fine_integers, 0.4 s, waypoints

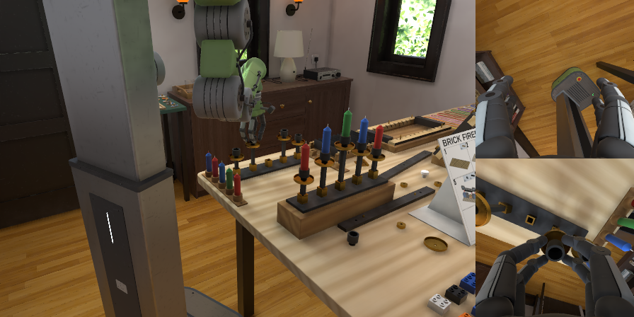R 453 -40 150, 0 0 -100, -100 -2 0, 22, tips 18 -19 147, 18 19 147, -18 19 147, -18 -19 146. L 129 464 127, 0 0 -100, 70 -71 0, 126, tips 18 74 147, 18 -74 147, -18 -74 147, -18 74 147. Base. Camera -593 -709 599, 75 53 -40, 57 -82 -2
45322,-4030,15017,22453,-21931,-8,2156,1821,-1880,14668,1842,1876,14689,-1842,1888,14662,-1842,-1907,14650,12857,46439,12730,29083,11873,-34,12610,1843,7401,14657,1842,-7408,14653,-1842,-7408,14653,-1842,7408,14653,0,0,0

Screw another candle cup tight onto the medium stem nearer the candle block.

45269,-4052,14991,29845,-9677,-21,2132,1817,-1863,14664,1842,1865,14694,-1842,1804,14665,-1842,-1955,14635,12868,46366,12771,29082,11872,-34,12610,1843,7402,14656,1842,-7410,14652,-1842,-7410,14652,-1842,7410,14652,18,80,3
